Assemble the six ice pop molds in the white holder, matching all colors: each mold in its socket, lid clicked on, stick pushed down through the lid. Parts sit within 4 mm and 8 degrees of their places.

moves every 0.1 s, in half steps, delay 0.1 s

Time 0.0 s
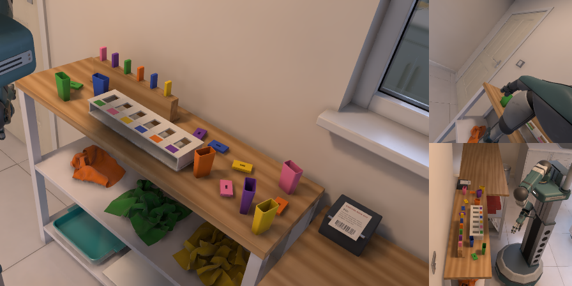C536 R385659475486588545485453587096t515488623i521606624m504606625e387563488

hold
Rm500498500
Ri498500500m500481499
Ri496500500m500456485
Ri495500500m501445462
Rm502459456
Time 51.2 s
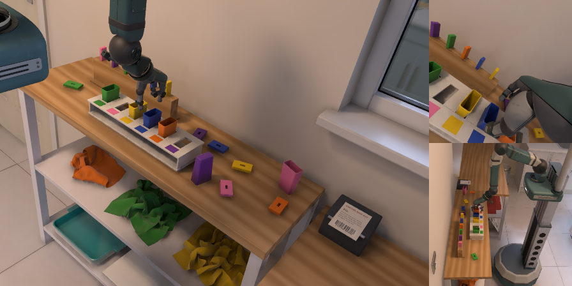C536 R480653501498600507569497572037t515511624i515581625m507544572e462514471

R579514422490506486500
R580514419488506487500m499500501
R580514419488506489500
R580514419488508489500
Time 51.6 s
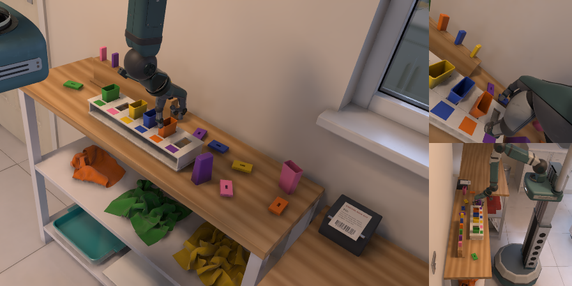C536 R497656485507600499572496569037t515511624i515581625m506544574e474517461

R578514420489508491500
R575514423489508493500
R569514431490510495500
R554510444494508495500
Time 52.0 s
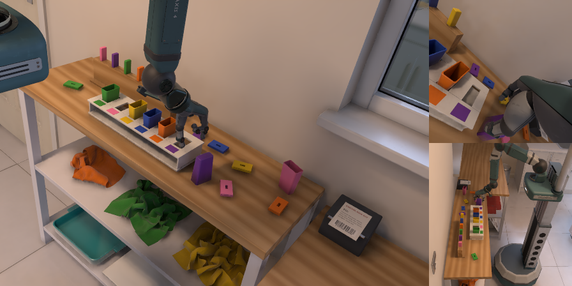C536 R514660468512599490577497564036t515511624i515581625m506544574e483520450

R538506459497506497500
R520502477498504499500
hold
hold
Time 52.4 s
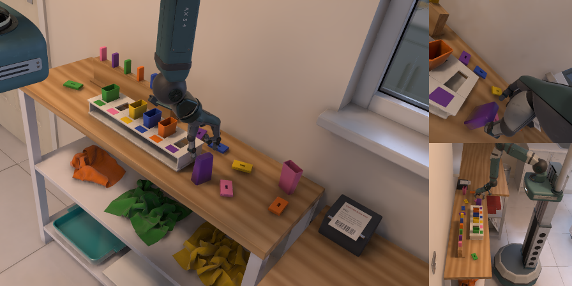C536 R517660464512599489578497562036t515511624i515581625m506544574e485520446

hold
R502510499t500505500i500495500
R502522499
R500524500i500495500
R500520500499498498500t500504500i500495500
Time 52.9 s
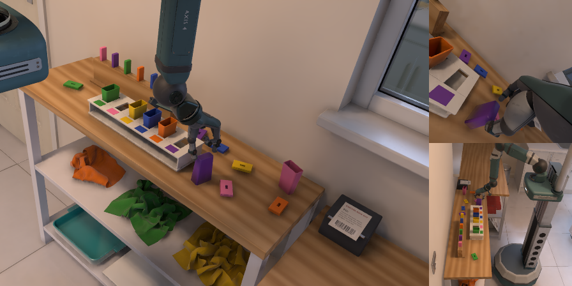C536 R518663464512599489578497562030t515515624i515577625m506544574e486524446

R500512500t500504500i500495500
R500504500500500500500t500504500i500500501
Rt500503500i500497500
Rt501505499i501494499m501500497
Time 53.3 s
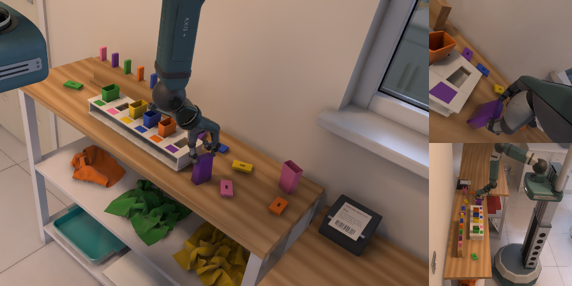C536 R518665464513599489578497563028t515517625i515576626m506544574e486525446

R504498499500502500500t500504499
R519482494505512503500t501506499i501492499m500500497
R538464488512524505500t500507499m500500497
R560458484521538508500m500500497
